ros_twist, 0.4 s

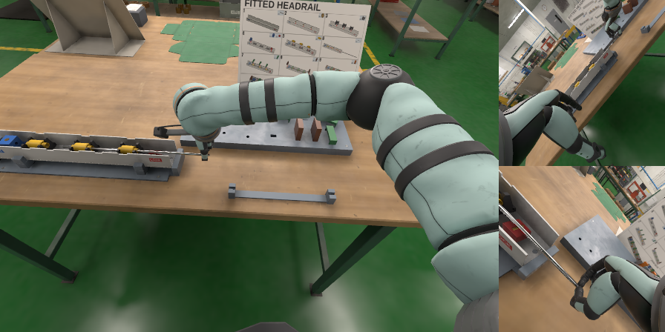R 560 -66 20, -17 6 -98, 92 -34 -18, 0, tips 15 31 90, 16 44 92, 5 38 53. L 422 340 132, 0 0 -100, -91 42 0, 48, tips 13 2 104, 12 -80 105, 5 -36 62. Base. Head -18 42. Camera 145 -24 466, 61 -23 -76, -30 -95 4

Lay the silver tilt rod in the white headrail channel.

right_twist: {linear: {x: 0.030, y: 0.081, z: -0.001}, angular: {x: 0.00, y: 0.00, z: 0.00}}
right_gripper: {position: 0.000}
right_thumb: {thumb_x: 0.000, thumb_y: 0.000, thumb_z: 0.000}
right_index: {index_x: 0.000, index_y: 0.000, index_z: 0.000}
right_middle: {middle_x: 0.000, middle_y: 0.000, middle_z: 0.000}
left_twist: {linear: {x: 0.001, y: 0.001, z: -0.001}, angular: {x: 0.00, y: 0.00, z: 0.00}}
left_gripper: {position: 0.047}
left_thumb: {thumb_x: 0.000, thumb_y: 0.000, thumb_z: 0.000}
left_index: {index_x: 0.000, index_y: 0.000, index_z: 0.000}
left_middle: {middle_x: 0.000, middle_y: 0.000, middle_z: 0.000}
cmd_vel: {linear: {x: 0.000, y: 0.000}, angular: {z: 0.000}}
head: {pan: 0.00, tilt: 0.00}
